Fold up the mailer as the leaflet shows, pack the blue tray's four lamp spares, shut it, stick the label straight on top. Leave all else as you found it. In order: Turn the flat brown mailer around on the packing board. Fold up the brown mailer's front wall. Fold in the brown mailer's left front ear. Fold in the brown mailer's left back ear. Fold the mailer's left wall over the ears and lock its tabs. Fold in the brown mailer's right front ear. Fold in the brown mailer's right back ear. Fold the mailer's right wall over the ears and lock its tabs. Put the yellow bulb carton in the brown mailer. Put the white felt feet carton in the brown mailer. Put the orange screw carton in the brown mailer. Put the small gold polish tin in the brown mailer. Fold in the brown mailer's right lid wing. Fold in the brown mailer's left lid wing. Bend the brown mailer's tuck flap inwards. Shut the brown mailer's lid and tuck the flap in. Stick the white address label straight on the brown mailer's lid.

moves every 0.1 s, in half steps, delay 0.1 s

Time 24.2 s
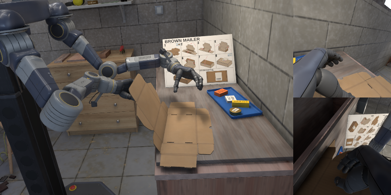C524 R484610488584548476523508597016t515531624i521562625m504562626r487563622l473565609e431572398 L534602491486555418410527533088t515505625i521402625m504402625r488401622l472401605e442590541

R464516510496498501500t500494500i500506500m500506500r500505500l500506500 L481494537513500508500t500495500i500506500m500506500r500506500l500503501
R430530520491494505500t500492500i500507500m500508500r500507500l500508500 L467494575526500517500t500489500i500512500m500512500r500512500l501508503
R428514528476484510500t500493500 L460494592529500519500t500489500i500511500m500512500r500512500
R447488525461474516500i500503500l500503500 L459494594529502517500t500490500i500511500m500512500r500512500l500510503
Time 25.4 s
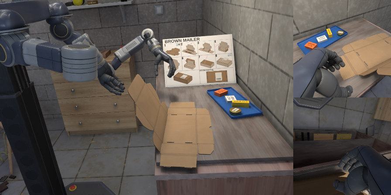C524 R462593482576562480462567563031t515524624i521570625m504570626r487570622l473573609e449541404 L510600542480583448405496531049t515485625i521421625m504420625r488419622l473417610e434596557

R529424448475464528500 L439498583509492493500t500502500m500499500
R547434463479462527500 L439498583507494493500i500497500
R536460482489476518500 L439498583507494495500m500499500
R513486494 L442496577505494495500
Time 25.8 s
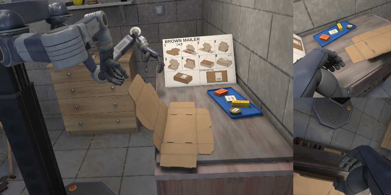C524 R469578473567573488435566538031t515524624i521570625m504570626r487570622l473572609e444528397 L497600560487587453403499525051t515486624i521420625m504420625r488419622l473417610e426600561

R500498498498500500500 L462496546503496496500
hold
hold
hold
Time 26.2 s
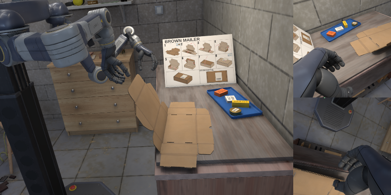C524 R469578472566574488434566536031t515524624i521570625m504570626r487570622l473572609e444528398 L491600569490588454402501522052t515487625i521420625m504420625r488419622l473417610e422601563

hold
L498500500
R505502505498502502500t500506500i500496500m500494500r500494500l500495500
R520512516495506505500e521494530
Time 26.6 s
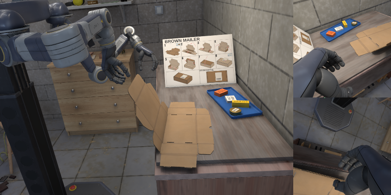C524 R469578472566574487434566536031t515524624i521570625m504570626r487570622l473572609e445528398 L491600568490588454402500522052t515487625i521420625m504420625r488419622l473417610e423601563

R531520522493508507500t500506500i500496500r500494500l500495500
R535522520490508508500t500505500i500496500m500494500r500494500l500495500
R530526513490506508500t500504500i500496500m500494500r500494500
R523534506490504508500t500504500i500496500m500494500r500494500l500496500
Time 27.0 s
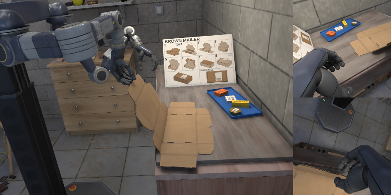C524 R476582476561577479432564536017t515531625i521564625m504562626r487562622l473566609e450527405 L491600569490588454402500522052t515487625i521420625m504420625r488419622l473417610e423601563

R520538499492502509500t500505500i500496500m500494500r500494500l500496500
R519538495492500509500t500505500i500496500m500494500r500494500l500496500
R521538496492500509500t500505500i500496500m500494500r500499499l500496500
R521540496492502509500t500500499i500495500m500494499l500496500e512514524
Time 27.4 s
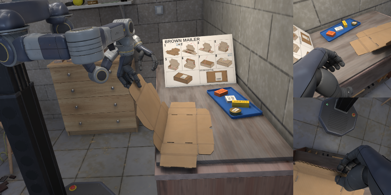C524 R481591476555579473428561532007t515535625i521559625m504555626r487556622l473561609e453531411 L491600569490588454402500522052t515487625i521420625m504420625r488419622l473417610e423601563

R517532497493502505500i500495500l500496500e509508520
R507514497498500502500t500499499i500495500m501499499l500496500
R500498498i500495500l500496500
R498488500500500500500t501509498i500497499m501498499l500493500
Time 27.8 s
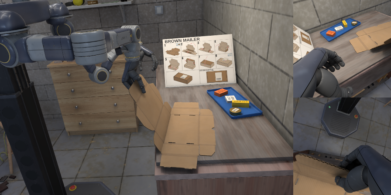C524 R484596476552580470426560531004t515533624i521554625m504552625r487557621l473556609e455533415 L491600569490588454402500522052t515487625i521420625m504420625r488419622l473417610e423602563

R496476499500502500500t503524491i499490495m500492497r501498499
R496462501500506500500t505537481i499484490m501488494r501496499l500498499
R498448500500516500500t505538479i498482490m501487493l501497499
R500436502500528500500i499480490m501486492r500497499e502466511
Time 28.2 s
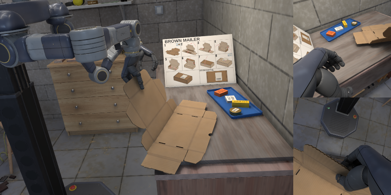C524 R484590476551580468427560533000t515539623i519551624m506552625r488554620l473551609e455531415 L491600569490588454402500522052t515487625i521420625m504420625r488419622l473417610e423602563

R502442500500538500500t505535480r500498499l500499500e501466508
R506458501504548501500e499480504
R512472500506556501500t504535480e501490506
R518478501504558501500
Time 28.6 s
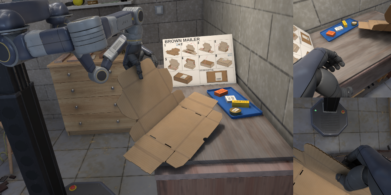C524 R485579476538581456440558556000t516539623i521551624m503551625r488552619l473550608e455525416 L491600569490588454402500522052t515487625i521420625m504420625r488419622l473417610e422601563

R522482500504556499500
R524484500506556499500
R524486500506556499500
R526488500505556497500e501490506
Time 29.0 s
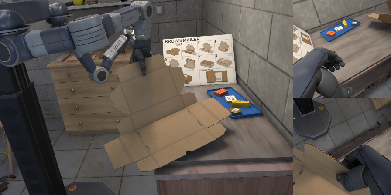C524 R490576476515583447470555578000t516539623i521551624m503551625r488552619l473550608e455524417 L491600569490588454402500522052t515487625i521420625m504420625r488419622l473417610e423601563

R528492501505556497500e501488506
R528492501507556497500
R530496501507554497500
R531496499507556497500
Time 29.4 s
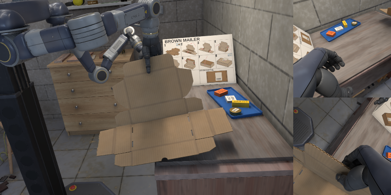C524 R495574476494586449506551586000t516539623i521551624m503551625r488552619l473550608e455523418 L491600569490588454402500522052t515487625i521420625m504420625r488419622l473417610e423601563

R531496499507556495500
R533496500507556493500e500494500
R534498502507556493500t503535481i498480489m502486492e500492502
R535498500509554493500e500496500
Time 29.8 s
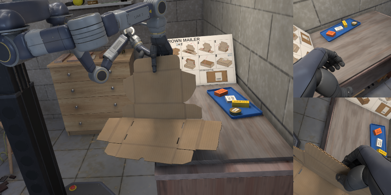C524 R502574477477589460543546578000t516539623i521551624m503551625r488552619l473550608e455523417 L491600569490588454402500522052t515487625i521420625m504420625r488419622l473417610e422601563

R538498501511554494500
R543498499511556494500
R545500500513554494500
R549498500516554493500
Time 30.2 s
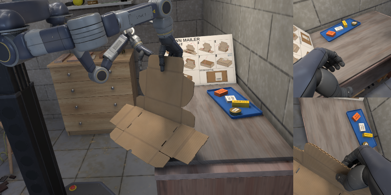C524 R511574478468593480573538556000t516539623i521551624m506551625r488552619l473550608e455523417 L491600569490588454402500522052t515487625i521420625m504420625r488419622l473417610e422601563

R557498498518554491500e503506505
R566498495519552493500e506504513
R568506492521550494500e508514514
R563518489523550496500e507524509
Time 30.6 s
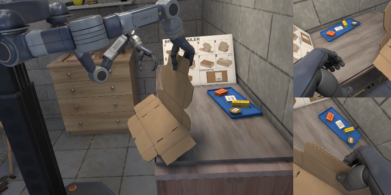C524 R525574479469595506592528527000t516539623i521551624m506551625r488552619l473550608e456525418 L491600569490588454402500522052t515487625i521420625m504420625r488419622l473417610e422601563

R544534489519538497500e504530503
R517546495509518497500e504530501
R500550498e500526498
R496546499t502533482
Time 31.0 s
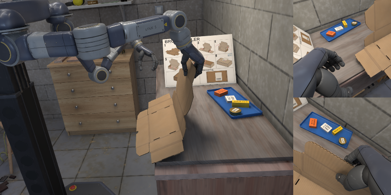C524 R534583478474594522597525509000t516540623i521552625m506551625r488552619l473550608e456530418 L491600568490588454402500522052t515487625i521420625m504420625r488419622l473417610e422601563

R496536499
R496526499
R496516499
hold
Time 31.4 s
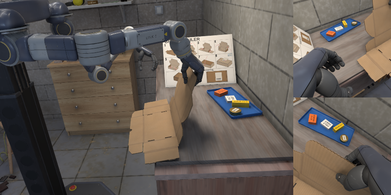C524 R534590478474594522597524509000t516540623i521552625m506551625r488552619l473550608e456534418 L491600569490588454402500522052t515487625i521420625m504420625r488419622l473417610e422601563

hold
hold
hold
R498498498
R498496498
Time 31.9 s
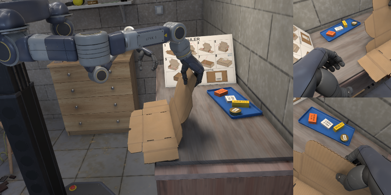C524 R533591478474594521597524509000t516540623i521552625m506551625r488552619l473550608e456535418 L491600569490588454402500522052t515487625i521420625m504420625r488419622l473417610e422601563

hold
hold
hold
R507494495502502500500
R516490493502504500500
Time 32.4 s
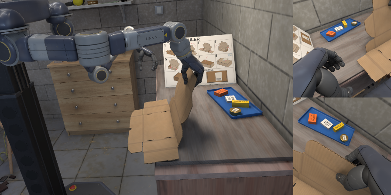C524 R534590478474594521597524509000t516540623i521552625m506551625r488552619l473550608e456535418 L491600569490588454402500522052t515487625i521420625m504420625r488419622l473417610e422601563

R519492493500504500500m499485491
R521496494500504500500
R521502494500504498500
R517506493500504498500
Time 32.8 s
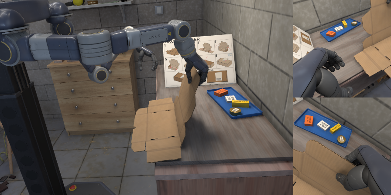C524 R538589476475594523597525506000t516540623i521552625m505550625r488552619l473550608e458535422 L491600569490588454402500522052t515487625i521420625m504420625r488419622l473417610e422601563

R509504493
hold
hold
hold
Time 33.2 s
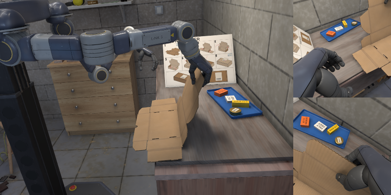C524 R541590476475594523597524505000t516540623i521552625m505550625r488552619l473550608e458536424 L491600569490588454402500522052t515487625i521420625m504420625r488419622l473417610e422601563

hold
R498512498t501532482i498479488
R500522498
R500518500
R498504500500500500500
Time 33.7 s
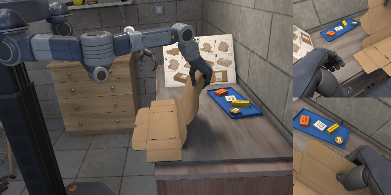C524 R541593475476594523597524505000t516540623i521552625m505550625r488552619l473550608e458537425 L491600569490588454402500522052t515487625i521420625m504420625r488419622l473417610e422601563

R496500499
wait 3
R496500499
R496502499
hold
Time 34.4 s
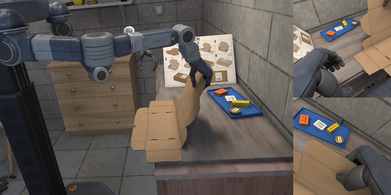C524 R542594476475594523597524505000t516540623i521552624m505550625r488552619l473550609e459537425 L491600569490588454402500522052t515487625i521420625m504420625r488419622l473417610e422601563

Rt500531483l501499500
hold
hold
R508496499
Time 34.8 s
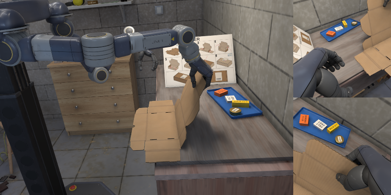C524 R542594476475594523597524505000t516540623i521552624m505550625r488552619l473550609e459538425 L491600569490588454402500522052t515487625i521420625m504420625r488419622l473417610e422601563

R519496497
R514496498
hold
hold
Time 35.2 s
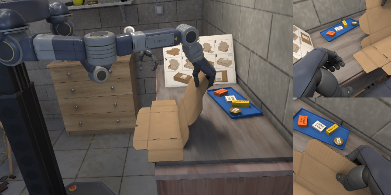C524 R545594475475594523597525505000t516540623i521552625m505550625r488552619l473550609e460538430 L491600569490588454402500522052t515487625i521420625m504420625r488419622l473417610e422601563

R496496497
hold
R498496500e501496506 L498498500e508504503
Re501500506 L498496500e511508504
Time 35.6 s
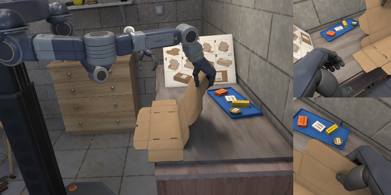C524 R545593475475594523597524505000t516540623i521552625m505550625r488552619l473550609e460538430 L491600569490588454402500522052t515487625i521420625m504420625r488419622l473417610e422601563

Re501508506 Le513510504
Rt500531484m500485490l501499499e501512504 Le513512506
Re501516504 Le517518509
Re501518506 Le521520510
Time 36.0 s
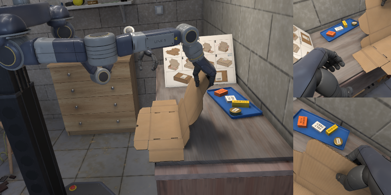C524 R545593475476594523597524504000t516540623i521552624m505550625r488552619l474550608e460538430 L491600569490588454402500522052t515487625i521420625m504420625r488419622l473417610e424604564

Re501520506 Le523522510
R496496499e501520508 Le524522514
Re500522510 Le518524525
Re502522513 Le510524538
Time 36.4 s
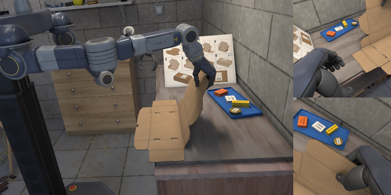C524 R545593475475594523597524504000t516540623i521552624m505550625r488552619l474549608e460542430 L491600569490588454402500522052t515487625i521420625m504420625r488419622l473417610e428609566

Re502522513 Le505522541
Re502522514 Le505520539
Re502520514 Le506518534
R496500497e502518514 Le505514529
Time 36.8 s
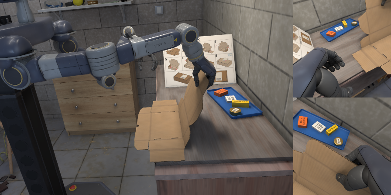C524 R545593476475594523597524504000t516540623i521552624m505550625r488552619l474549608e460547431 L491600569490588455402500522052t515487625i521420625m504420625r488419622l473417610e430614575

Re500516512 L498500498e504512523
Re500514512 Le505510517
hold
hold
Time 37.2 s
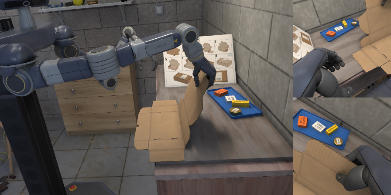C524 R545593475475594523597524505000t516540623i521552624m505550625r488552619l474549608e459550433 L491600568490588454402500522052t515487625i521420625m504420625r488419622l473417610e431617580

hold
hold
hold
Re501516506
Re506524511
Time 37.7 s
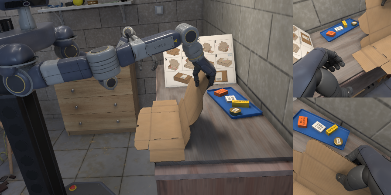C524 R545593475475594523597524505000t516540623i521552624m505550625r488552619l474549608e459550433 L491600569490588454402500522052t515487625i521420625m504420625r488419622l473417610e431617580

Re504526511
Re506524513
Rt499531484i498478488e504524513
Re504522515
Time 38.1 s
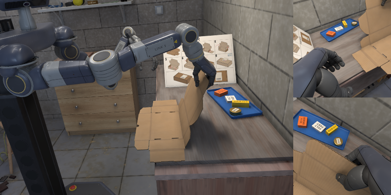C524 R545593475475594523597524505000t516540623i521552624m505550625r488552619l474549608e460555434 L491600569490588454402500522052t515487625i521420625m504420625r488419622l473417610e431617580

Re505518517
Re503522519
Re503520519
Re502516521 Le502500500
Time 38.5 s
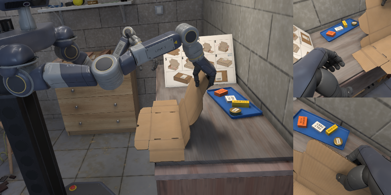C524 R545593475475594523597524504000t515540623i520552624m505550625r488552619l474549608e461560436 L491600569490588454402500522052t515487625i521420625m504420625r488419622l473417610e431617580

Rt500530484l499500500e502514523 Le502500498
Re500514522
hold
hold
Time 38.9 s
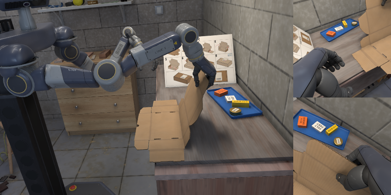C524 R545593475475594523597524504000t515540623i520552624m505550625r488552619l473550608e461564440 L491600569490588454402500522052t515487625i521420625m504420625r488419622l473417610e431617580

hold
Rt499516494i500488495m500492496 L505516472494498487500t500508500i500492500m500492500r500492500l500492499e467524492
Rt499500500i500499500m500499500 L514532446488496474500t500509500i500491500m500491500l500491499e442548470
Rt500498500i500501500m500501500r500502500l500502500 L515536427485496469500r500493500
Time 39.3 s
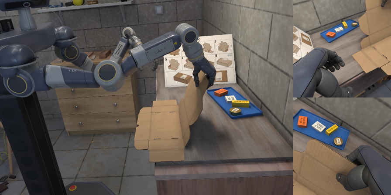C524 R545593476475594523597524505000t515540623i520552624m505550625r488552619l473550608e461564440 L492601567493588453402504521054t515488625i521418625m504418625r488418622l473416610e429619580

R496496497500500498500t500498500i499503500m500503500r500503500l500503500 L514534419485498471500
R501494496501500496500t500497499i499504499m500504499r500505500l499505500 L513536413489504480500
R503488496499498492500t500493500i500509500m500513501r500509501l499512501 L512536407494508489500
R507480497498496487500t500484501i500517501m500516500r500516502l499521501 L512534405497508495500
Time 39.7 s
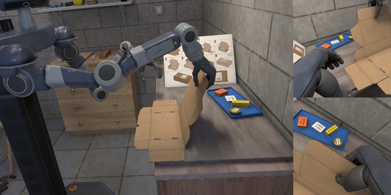C524 R545593475477594523597523505002t515536623i520555625m505553625r488554619l473552608e461564440 L496609549510582444405525520069t515495625i521411625m504411625r488411622l473409609e417630567

R511472496499494482500t500477501i501523501m500525500r500519502l499525501 L513532403498508500500
R515464495500492476500t500478501i501523501m499518500r500521502l500523501 L513532403500508502500
R517458493499492471500m499517500 L513530403502508502500
R521444494497496461500r499511500l502506500 L513528403501508504500
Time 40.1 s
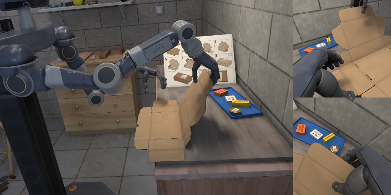C524 R549587475488597522599510509047t515516624i521578626m505577625r488575622l471579610e461566437 L499617528507581443407526525070t515496625i521411625m504411625r488411622l473409609e413633560

R517432497496498453500l501504499 L513526403501510504500
R474436500496498467500t500499500 L513526403501510504500
R429444500494498487500 L513526403501510506500
R405452498493498495500 L513526403503510507500
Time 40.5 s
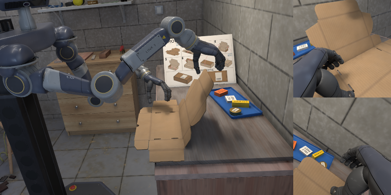C524 R551574474515597519598482512062t515508624i521585626m504586625r487585622l473587609e459572430 L503623507500582443408523533070t515496625i521411625m504411625r488411622l473409609e416632557

R399460497489496496500 L514528407503510509500
R397480496485494495500 L512532421502512511500
R397504498483492495500e481528460 L510534441502512511500
R404534502481490493500 L505530470501508506500
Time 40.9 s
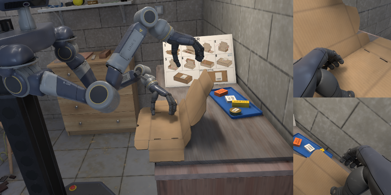C524 R530566473521597511596478516062t515508624i521585626m504586625r487586622l472588609e456577422 L505630487489583445410515541070t515496625i521411625m504411625r488411622l473409609e425629554

R414558505481490493500 L499524492
R421574509483490495500 L496524501
R430582508487490496500 L496532501r499499500
R436586507489490496500 L496532497t497500500
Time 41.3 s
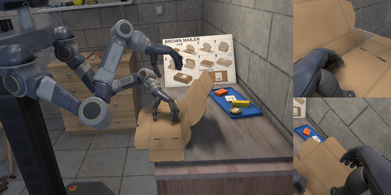C524 R512577473527596500593474526062t515508624i521585626m504586625r487586622l472588609e450588415 L506633483486583446411514544069t517495624i521411625m504411625r489411621l473409609e427628553

R438586506490490496500e450566481
R438584506491490494500e444564482 Lt494500500
R436584505493490495500e434568484 Lt493500500r497499501
R434584505495488493500e417574486 Lr496499501
